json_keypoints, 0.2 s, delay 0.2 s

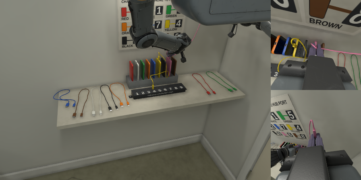R 506 -330 1197, 91 33 -25, 34 -94 0, 7. L 558 -111 975, 72 -1 -69, 0 -100 1, 7. Base. Camera -553 434 1514, 80 -23 -56, -27 -96 1
{"right": {"points": [397.3, -370.3, 1227.3, 501.6, -317.7, 1196.7, 510.9, -343.1, 1196.7]}, "left": {"points": [471.5, -109.7, 1058.5, 558.0, -124.0, 975.5, 558.2, -97.4, 975.3]}, "base": [0.0, 0.0, 0.000]}

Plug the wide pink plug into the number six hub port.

{"right": {"points": [397.2, -370.2, 1227.5, 502.7, -320.9, 1196.9, 509.6, -339.7, 1196.9]}, "left": {"points": [473.0, -107.5, 1052.3, 559.5, -118.2, 969.2, 559.6, -98.2, 969.0]}}
